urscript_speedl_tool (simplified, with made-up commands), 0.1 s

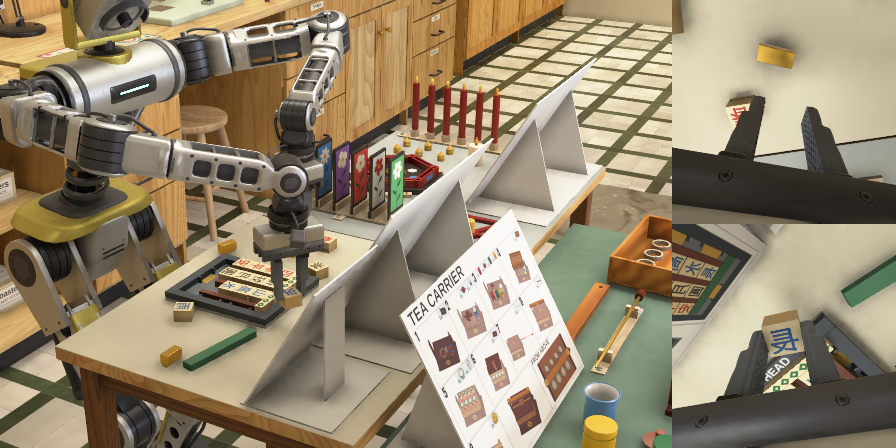R -79 809 1559, 0 100 0, -90 0 -44, 31. L -75 809 1883, 0 100 0, -60 0 80, 35. Base. Camera 879, 0 40 92, 100 0 0

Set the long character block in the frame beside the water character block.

right: speedl(in_tool([-0.239, 0.085, -0.033, -0.01, -0.02, -0.86]), a=5)
right: rq_move(202)
left: speedl(in_tool([0.000, 0.000, 0.000, 0.00, 0.00, 0.00]), a=5)
left: rq_move(174)
set_base([0.000, 0.000, 0.00])
